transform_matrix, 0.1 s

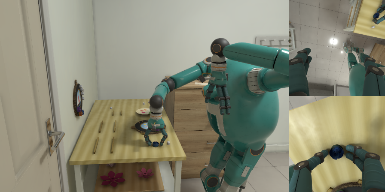R 486 47 19, 0 0 -100, 94 -34 0, 44, tips 0 -31 146, 12 31 146, -12 30 147. L 307 321 314, -1 0 -100, 0 -100 0, 126, tips 0 75 145, 12 -74 147, -12 -74 147. Base. Camera 786 1139 619, -20 -94 -28, -98 21 0
right matrix: 0.342 0.940 0.004 0.486 0.940 -0.342 -0.003 0.047 -0.002 0.005 -1.000 0.019; gripper: 0.044; thumb: 0.000 -0.031 0.146; index: 0.012 0.031 0.146; middle: -0.012 0.030 0.147
left matrix: 1.000 0.003 -0.010 0.307 0.003 -1.000 0.001 0.321 -0.010 -0.001 -1.000 0.314; gripper: 0.126; thumb: 0.000 0.075 0.145; index: 0.012 -0.074 0.147; middle: -0.012 -0.074 0.147
base: 0.000 0.000 0.000

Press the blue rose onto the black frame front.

right matrix: 0.344 0.939 0.004 0.486 0.939 -0.344 -0.003 0.047 -0.001 0.005 -1.000 0.020; gripper: 0.037; thumb: 0.000 -0.027 0.146; index: 0.012 0.027 0.146; middle: -0.012 0.026 0.147
